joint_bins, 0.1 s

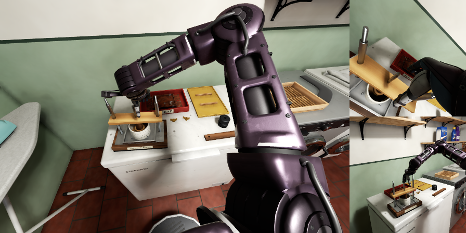R joints 122 30 -126 110 71 -70 109, 534 -117 212, 2 4 -100, 89 -45 0, 78, tips 12 -6 104, 18 85 106, 3 85 106, -11 85 102, -23 82 89. Torso joints 700. Base. Head -30 46. Camera 121 -42 571, 59 -35 -73, -50 -86 0

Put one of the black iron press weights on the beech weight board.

138 130 130 123 139 125 116 246 128 128 128 128 128 128 128 128 128 128 128 128 128 128 128 127 128 128 128 128 128
